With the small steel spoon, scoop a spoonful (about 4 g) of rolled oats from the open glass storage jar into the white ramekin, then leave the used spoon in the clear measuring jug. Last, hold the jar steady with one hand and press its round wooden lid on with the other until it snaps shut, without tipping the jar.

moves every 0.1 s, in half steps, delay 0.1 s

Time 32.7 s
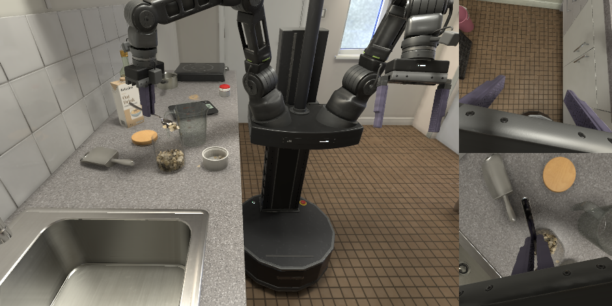C532 R441578434486599507544500590008e518499479 L603567385492591459402500519110e645497489

R573492491510498520500
R570504507510498520500e598498497
R566514522508498520500e597504507
R561518533511498518500e596510509
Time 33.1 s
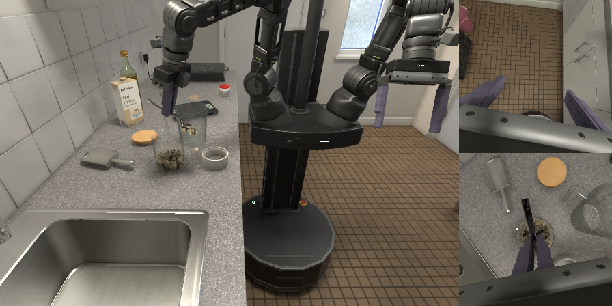C532 R456578434470594513542500591008e540498478 L603567385492591459402500519110e645496489

R555520538510498520500e594518510
R549522536512500521500e590522509
R541524529513500525500
R534524518514500528500
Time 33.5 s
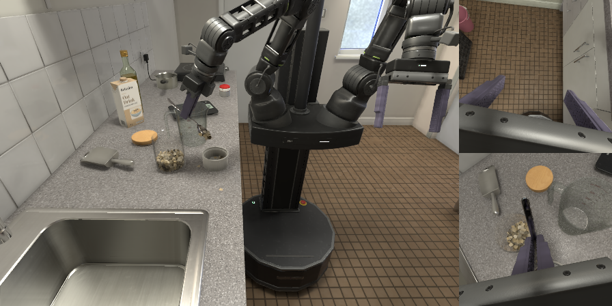C532 R466584441454586521541500591008e560504480 L603566385492591459402500519110e645497489

R530524506516500533500
R527522496517500537500
R529512489518500542500
R534502486519500544500
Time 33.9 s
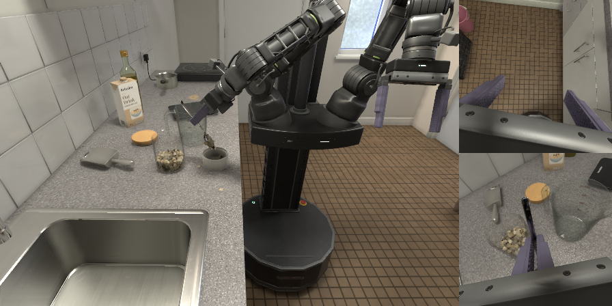C532 R474588440429562532542500591008e580519473 L603567385492591459402500519110e645497489

R539492486523500546500
R544486483524500548500
R544488481523500550500
R544492481523500550500
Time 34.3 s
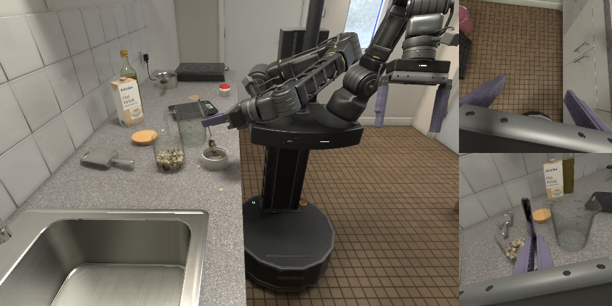C532 R484586436412525540541500591008e596545470 L603567385492591459402500519110e645497489

R544498483520500547500
R539502484518500542500
R527502488513500530500
R513502494509500518500
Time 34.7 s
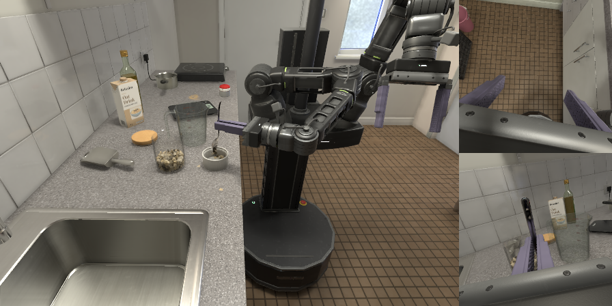C532 R491586432409495541541500591008e601566470 L603567385492591459402500519110e645497489

R492500506506500508500
R479500512
R495500503
R517498493
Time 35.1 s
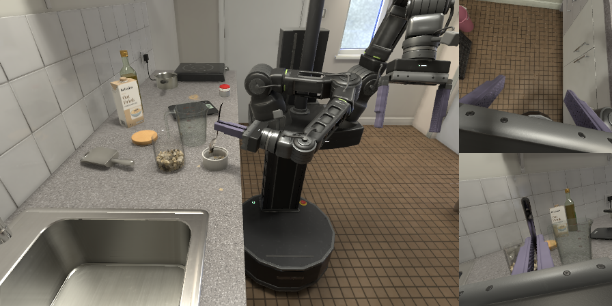C532 R490586433409492541541499591008e601569469 L603567385492591459402500519110e645497489

R504498499
R479500512
R487500508
R507498498
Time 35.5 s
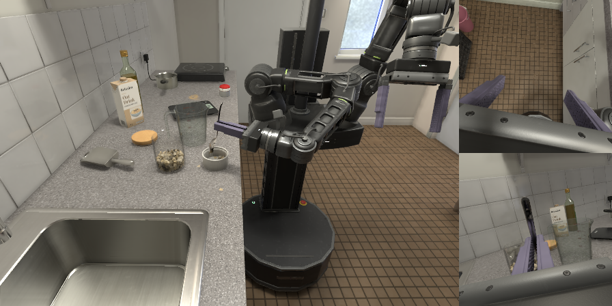C532 R489586433409492541541499591008e601569469 L603567385492591459402500519110e645497489

R512498496
hold
hold
hold
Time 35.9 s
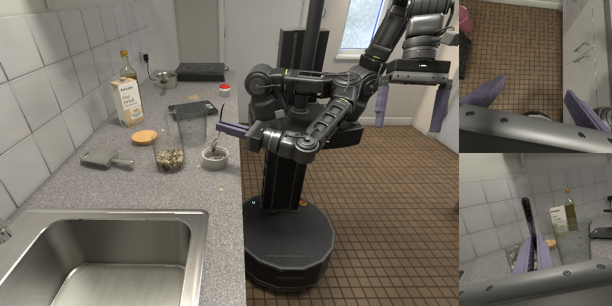C532 R491586432409492541541499591008e601569470 L603567385492591459402500519110e645497489

hold
hold
R497500503
R495500503
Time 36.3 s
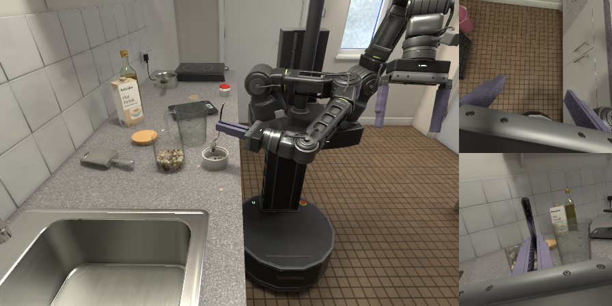C532 R491586432409492541541499591008e601569470 L603567385492591459402500519110e645497489

hold
hold
hold
R492478504497496497500
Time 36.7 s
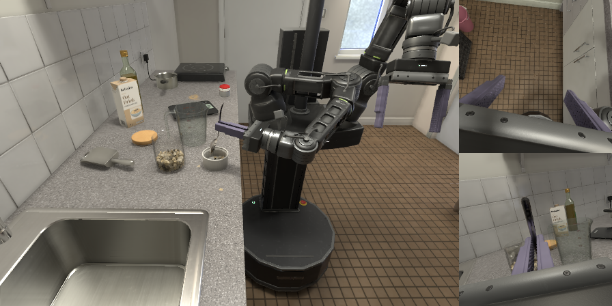C532 R490586432409492541541499591008e601569469 L603567385492591459402500519110e645497489

R481454506495488490500
R459430509492478480500
R437416511492472474500
R415420507493468470500
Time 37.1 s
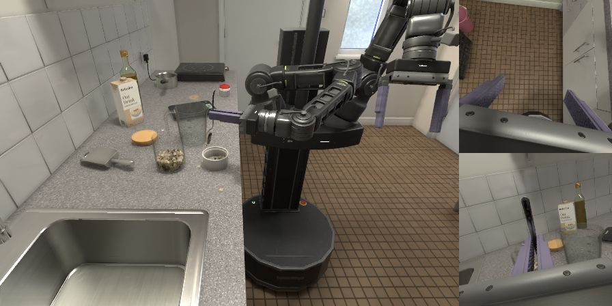C532 R479570434404510525525500597008e602553477 L603567385492591459402500519110e645497489

R398432502493466470500
R386452495495466471500
R380468491498466470500
R379490489499466472500
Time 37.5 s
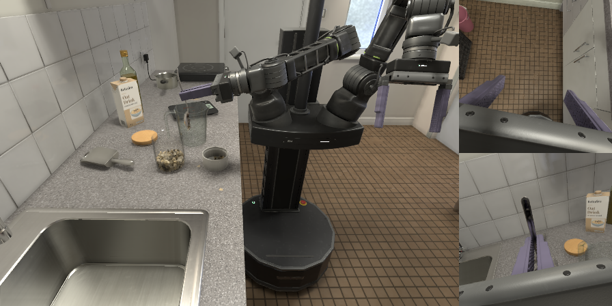C532 R458562432405531503503500600008e589527480 L603567385492591459402500519110e645497489

R387512489500470475500
R417540491502478482500
R447562495502484488500
R472574497499492496500
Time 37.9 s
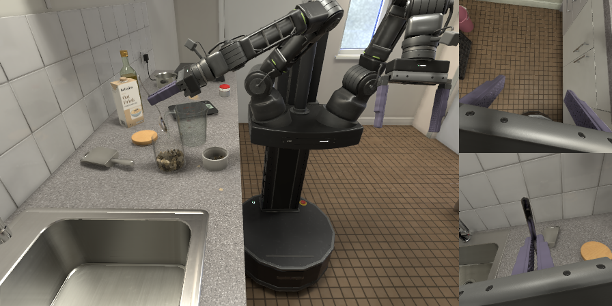C532 R439570430412546488486499599008e571512474 L603567385492591459402500519110e645497489

R488578498
R496572499498500506500
R499562502499498510500
R503552503499500510500
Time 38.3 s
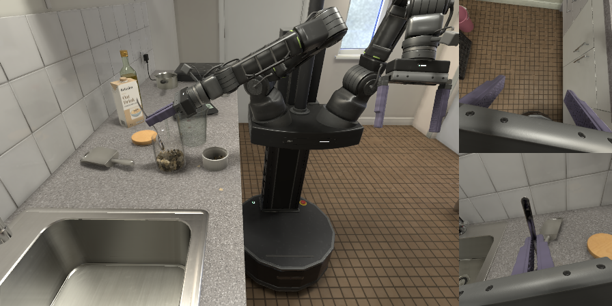C532 R437587430410541486485500599008e575526457 L603567385492591459402500519110e645497489

R507542504498500506500
R511530504501500498500
R515524505501500490500
R513520504501500484500
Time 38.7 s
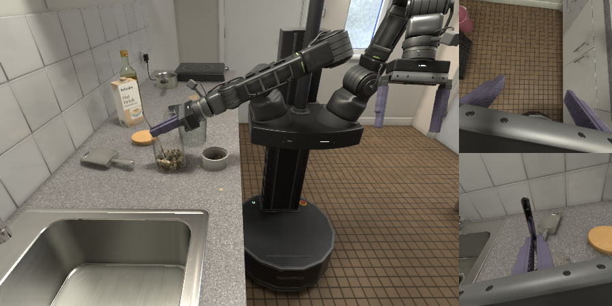C532 R440594430411544486485500599008e577532454 L603567385492591459402500519110e645497489

R511516506503500480500
R509514503503500478500
R508514503504500476500
R506512502504500476500
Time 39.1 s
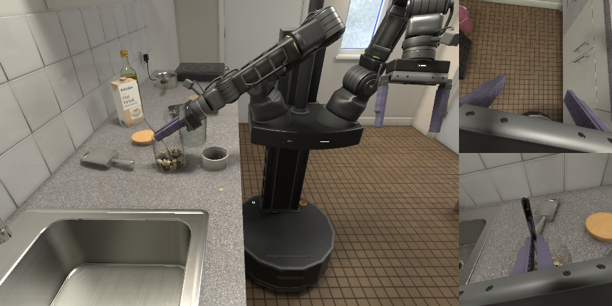C532 R442597430418556488485500599008e567516462 L603567385492591459402500519110e645497489

R508512503504500476500
R505504504503500478500e430442550
R503498503503500480500
R500490500502500482500e434458552
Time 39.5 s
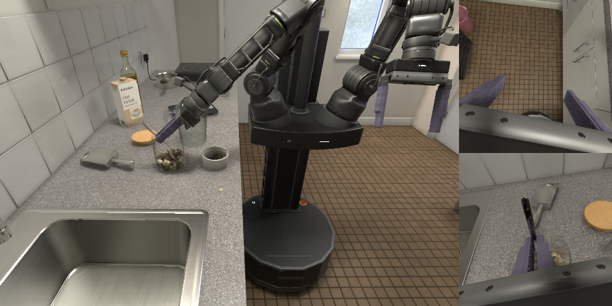C532 R443598431429570489485500599008e552503472 L603567385492591459402500519110e645497489

R496486501502500482500e432464553
R491486501502500482500e425470553
R489486501503500480500
R485484499504500476500
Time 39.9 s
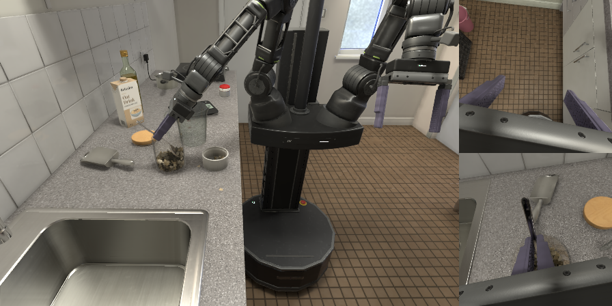C532 R440595430442581491485500599008e536497484 L603567385492591459402500519110e645497489

R483484501505500474500
R481488500505500472500
R482490498505502468500
R480488497505500468500
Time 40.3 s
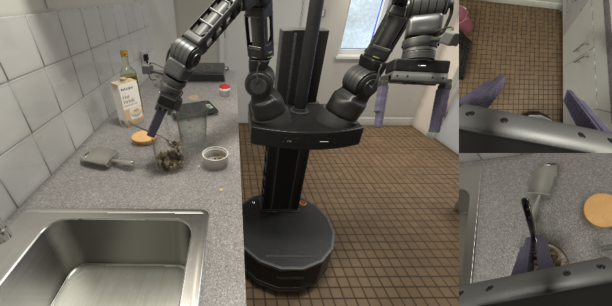C532 R436593429462592495485500599008e516496491 L603567385492591459402500519110e645497489

R479484499503500472500
R485472501502500482500
R489458501501500492500
R492446499
